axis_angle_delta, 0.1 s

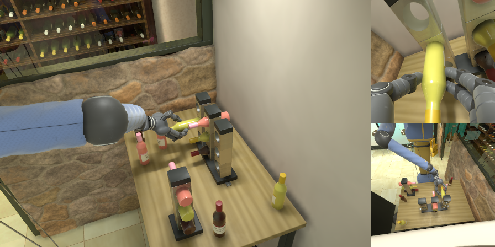R 932 222 163, 78 31 -55, 0 -87 -49, 39, tips 0 -30 176, 15 31 178, -15 32 177. Base. Camera 688 -831 1010, 20 77 -61, 95 -31 -8

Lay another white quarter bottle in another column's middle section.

position: 0.7 0.0 0.1; rotation: 0.07 -1.00 -0.04 0.2; gripper: 2.4; thumb: 0.0 1.9 -0.6; index: 0.0 -1.6 -0.4; middle: 0.0 -1.4 -0.4
base: 0.0 0.0 0.0
